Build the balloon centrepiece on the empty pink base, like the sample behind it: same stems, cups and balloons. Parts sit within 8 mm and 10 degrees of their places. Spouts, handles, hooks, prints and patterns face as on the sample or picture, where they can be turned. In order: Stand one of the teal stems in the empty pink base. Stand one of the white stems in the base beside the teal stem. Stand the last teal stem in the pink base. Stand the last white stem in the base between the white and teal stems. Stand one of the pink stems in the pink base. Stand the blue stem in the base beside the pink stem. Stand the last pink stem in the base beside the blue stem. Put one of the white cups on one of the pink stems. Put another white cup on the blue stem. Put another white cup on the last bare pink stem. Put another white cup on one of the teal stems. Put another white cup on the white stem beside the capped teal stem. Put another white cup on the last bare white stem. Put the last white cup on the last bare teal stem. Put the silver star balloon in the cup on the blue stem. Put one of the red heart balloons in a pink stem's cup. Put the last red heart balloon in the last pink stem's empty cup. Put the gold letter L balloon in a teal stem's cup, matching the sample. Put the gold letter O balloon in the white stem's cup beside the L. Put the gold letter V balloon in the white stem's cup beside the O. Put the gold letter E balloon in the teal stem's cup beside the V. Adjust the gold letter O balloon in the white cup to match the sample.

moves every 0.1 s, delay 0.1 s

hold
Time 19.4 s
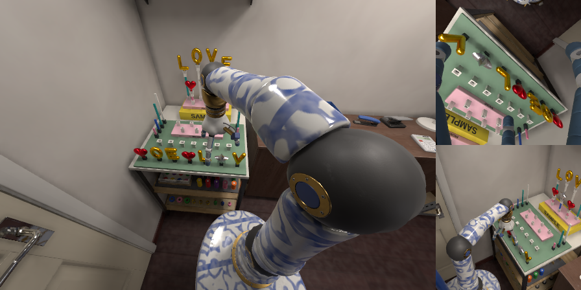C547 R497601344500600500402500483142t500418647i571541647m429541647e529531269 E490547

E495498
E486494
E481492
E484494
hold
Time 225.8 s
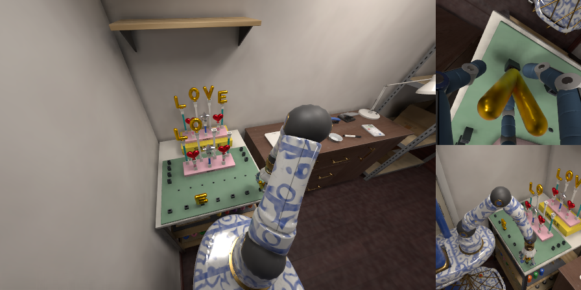C545 R563687356499600502403500475043t500461647i521512646m478512646e550552318 E486545

Ri486492494m514492494
Ri485493492m515493492
Ri484494491
hold
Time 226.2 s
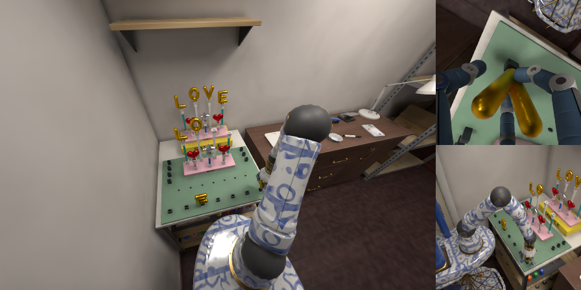C545 R563687356499600502403500475033t500461647i516507643m484507643e550552318 E486545

Ri485496492
hold
Rm514497493
R501499500
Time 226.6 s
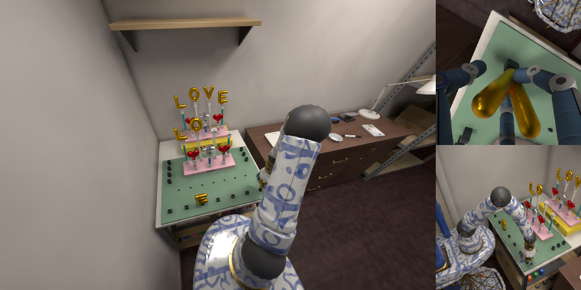C545 R563687356499600502403500475032t500461647i515507643m484506643e550552318 E486545

R500498500
R499495500
R499487499
R499479499
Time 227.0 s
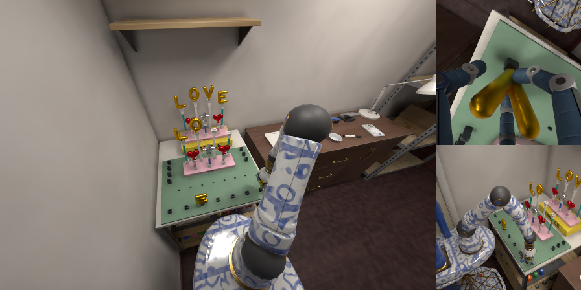C545 R563685356499600502403500475032t500461647i515506642m485506642e549551318 E486545

R497469501
R494462504499500500500
R486457508
R477456513e476485480
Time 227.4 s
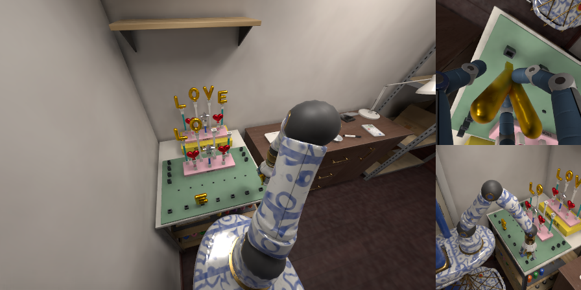C545 R561671357500600502403500476031t500461647i515505642m485505642e545545310 E486545

R469460518e477489486
R464464521499500500500
R464467524
R464468525
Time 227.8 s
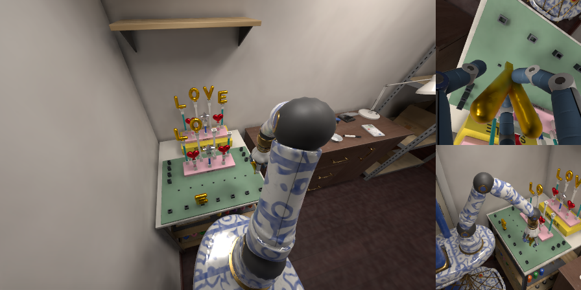C545 R547654365500600501403500476031t500461647i515505642m485505642e535539302 E486545

R463469526
R464470528499500500500
R464470529
R465471530
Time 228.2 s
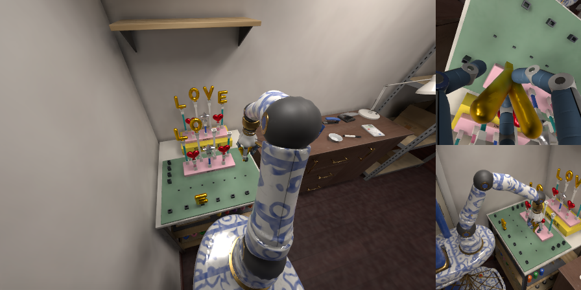C545 R531640377500600500403500476031t500461647i515505642m485505642e530540303 E486545

R465471530
R465472531
R465472532
R466473533
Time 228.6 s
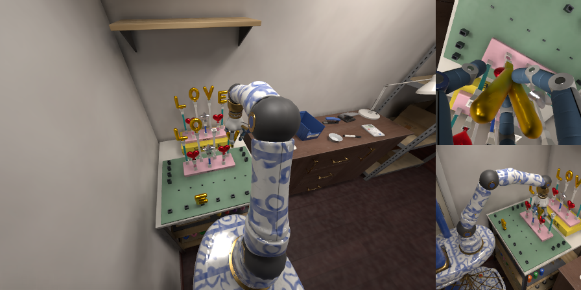C545 R516628390500600500403500476031t500461647i515505642m485505642e526543310 E486545

R467474534500500500500
R468475534
R471479531500500501500
R475484526
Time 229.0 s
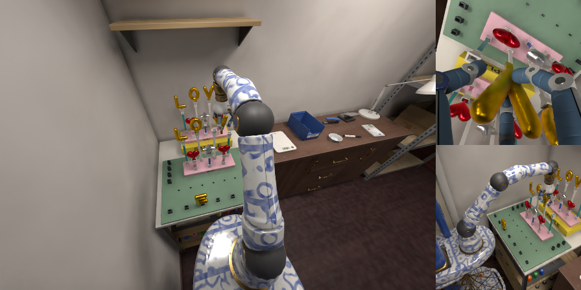C545 R503617402501600499403501476031t500461647i515505642m485505642e520552323 E486545

R483493518
R490501511500500500500
R496503505
hold
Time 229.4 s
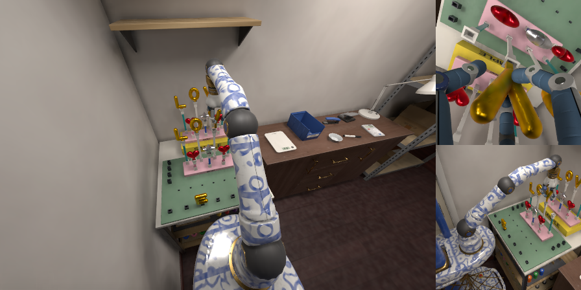C545 R495614411500600499403500476031t500461647i515505642m485505642e514564333 E486545

hold
hold
R499502501502499502500
R496505502503498503500
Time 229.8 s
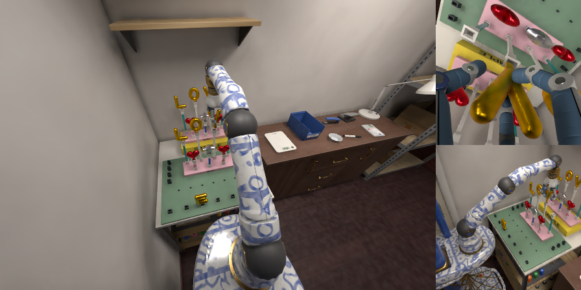C545 R495614411500600499403500476031t500461647i515505642m485505642e514564334 E486545

R497507500502499503500
R498509500
R499509499501500501500
R499509498502501500500
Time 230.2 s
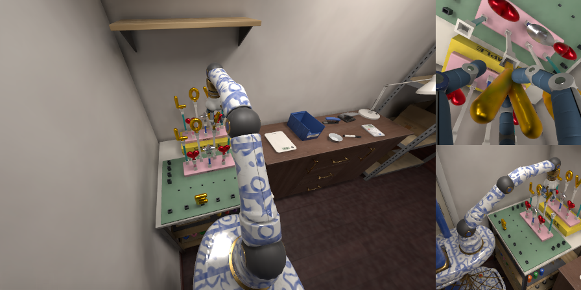C545 R493618411496600502403497474031t500461647i515505642m485505642e515562332 E486545

R500510498502501500500
R500512499
R500513500501500500500
R500512500
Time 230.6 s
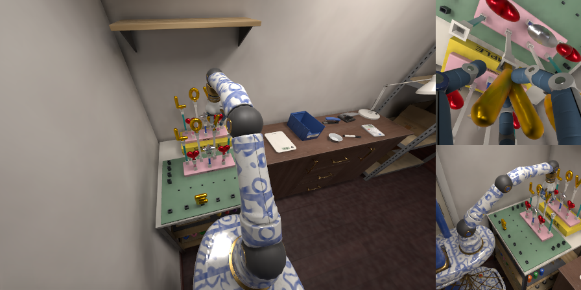C545 R493622411496600504403497475031t500461647i514504642m485505642e516559330 E486545

R500508500
R501505500
hold
hold
R500503501i490498496m509498497
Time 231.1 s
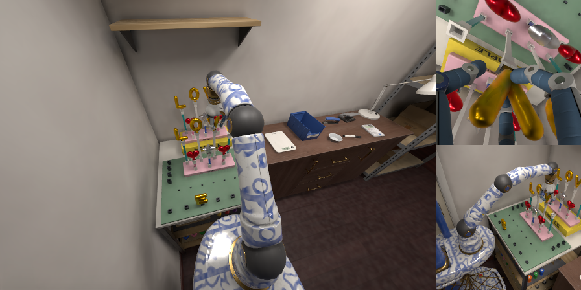C545 R493623411496600505403497475030t500461647i514504641m485504641e516558329 E486545

R500502501i496500499m503500499
Ri500501500m500501500
R501501500t500498500i501501500m499501500
R500500500t500497500i501502500m499502500
R500498500t500496500i501502500m499502500
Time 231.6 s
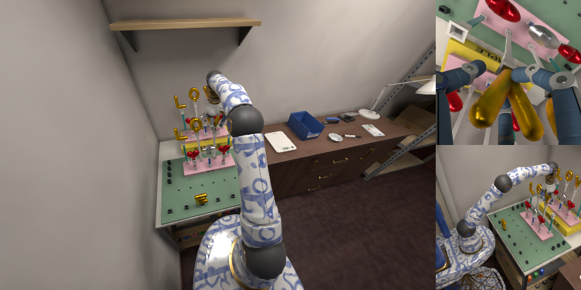C545 R493623411496600505403497475033t500461647i516504641m483504641e516558329 E486545

R500495500t500494500i507506502m494506502
R500490500t500491500i520515504m481515504
R500481500501500501500t500494500i520516504m481515504
R500474500502500501500t500499500i514511503
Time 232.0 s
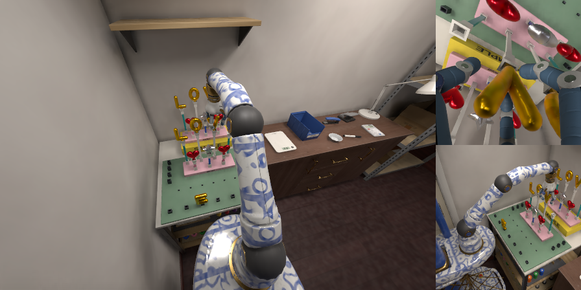C545 R493620411496600505403497475058t500452647i528513644m472514645e516558329 E486545

R501470499t500502500m494505501
R500469499501500500500t500504500i502502501
R500469496501500500500t500504500
R499472490
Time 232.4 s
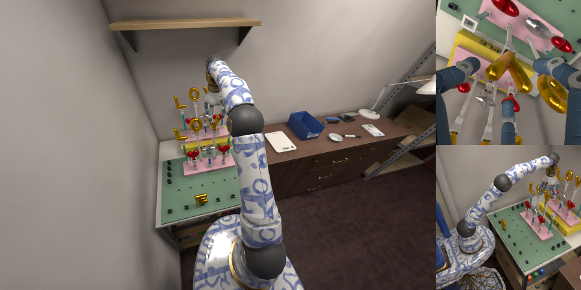C545 R493607410495600507403497475072t500454647i538521647m462521646e516558328 E486545

R497487474
R496506459499500499500
R496518450
R495524451498500499500
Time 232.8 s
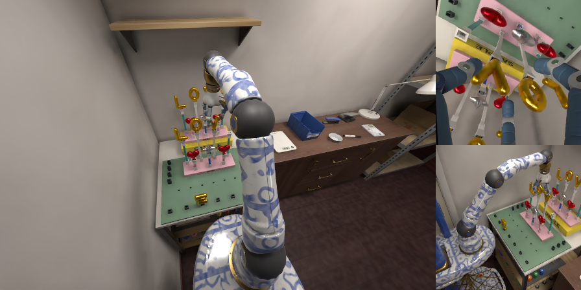C545 R492604398496600507403498475071t500456647i538522647m462521646e517549318 E486545

R494527452
R494528453
R494528453498500499500
R493529454
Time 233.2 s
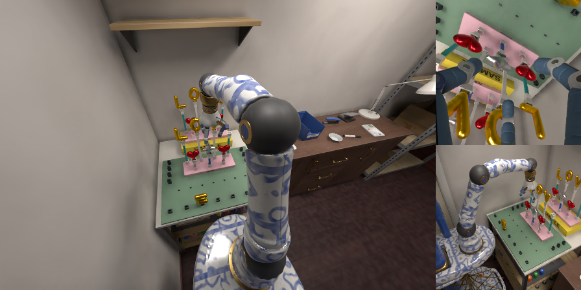C545 R490615379497600506403498475071t500456647i538522647m462521646e520538300 E486545

R492530455
R491530455498500499500
R490531456
R489533459498500499500
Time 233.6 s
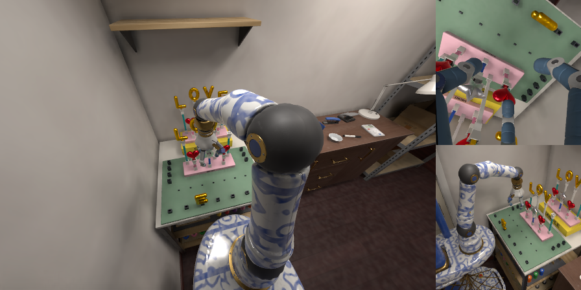C545 R485629357498600504403499475071t500456647i538522647m462521646e521535288 E486545

R489535461
R489537464498500500500
R490542470498500500500
R493547478498500499500
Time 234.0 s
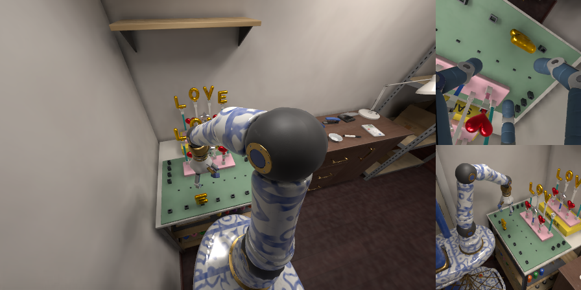C545 R481645340499600502403500476071t500456647i538522647m462521646e520534285 E486545

R496544487
R497538494499499500500
R499527497
R500517499
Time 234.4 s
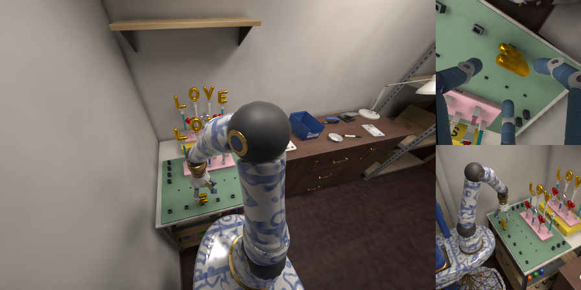C545 R479664335500600500403500475071t500456647i538522647m462521646e514537295 E486545

R500508500
hold
hold
hold
R500509500500501500500t500505500i496498500m504498500
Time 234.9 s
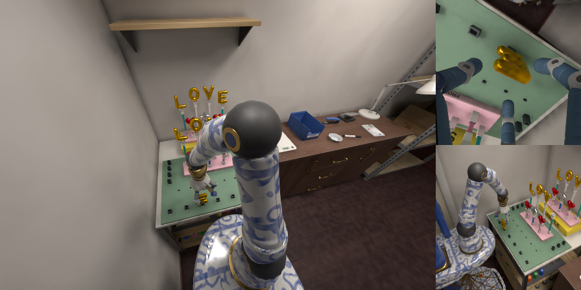C545 R479667335500600500403500475071t500456647i538522647m462521646e512539298 E486545

R499519500500502500500t500506499i492496499m507496499
R499527501t500502500i498499500m501500500
R500532500t500504499i495497499m504498499
R500531500500500500500t500501501i501500501m500501501
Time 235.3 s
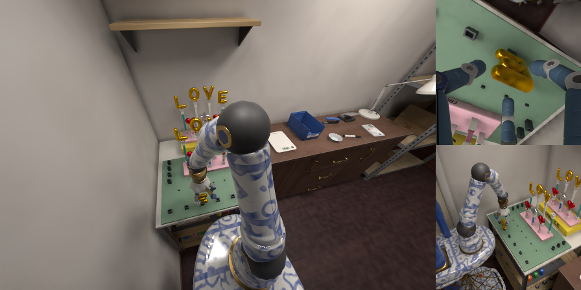C545 R479674335500600500403500476061t500460646i533519646m467519646e509542304 E486545

R500526500i501500500m500500501
R500519500
R500513500t500499500
R500507500
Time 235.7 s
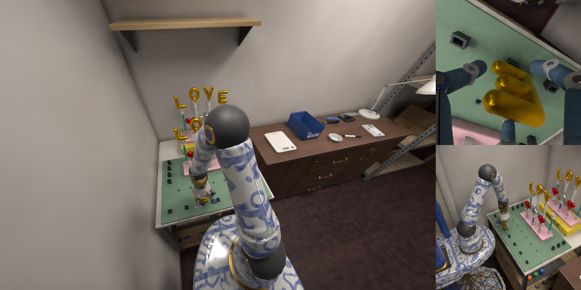C545 R479685335500600500403500476061t500461647i533519647m466520647e503548312 E486545

hold
hold
hold
Ri494497502m506497502
Ri491495500m509495500
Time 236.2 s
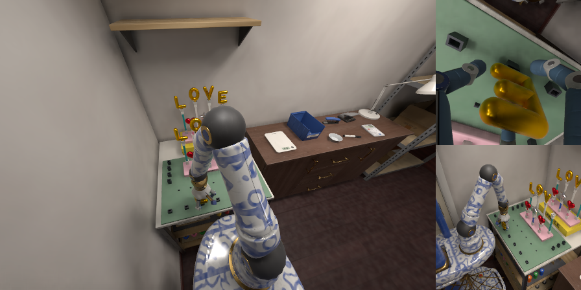C545 R479688335500600500403500476062t500461647i534519646m466519647e501549313 E486545

Ri487493497m513493497
Ri487493496m513492496
Ri488493495m512493495
Ri489494496m511493496
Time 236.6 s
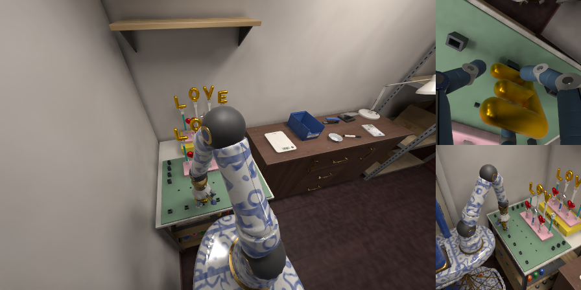C545 R479688335500600500403500476043t500461647i521512645m479513645e501549313 E486545

Ri490494497m510494496
Ri491495497m509495496
Ri491495496m509495496
Ri490495495m510495495
